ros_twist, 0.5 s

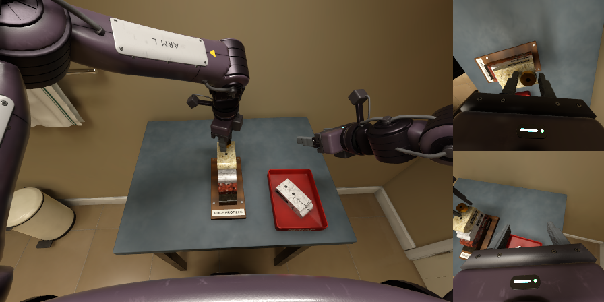R 488 -262 212, 67 23 -71, 31 -95 0, 78. L 524 -17 152, 0 0 -100, 94 -33 0, 42. Base. Head -2 53. Camera 130 -5 633, 60 -2 -80, -4 -100 0

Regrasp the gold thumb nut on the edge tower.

right_twist: {linear: {x: 0.000, y: 0.000, z: 0.000}, angular: {x: 0.00, y: 0.00, z: 0.00}}
right_gripper: {position: 0.078}
left_twist: {linear: {x: 0.000, y: 0.000, z: 0.001}, angular: {x: 0.00, y: 0.00, z: 2.11}}
left_gripper: {position: 0.042}
cmd_vel: {linear: {x: 0.000, y: 0.000}, angular: {z: 0.000}}
head: {pan: 0.00, tilt: 0.00}
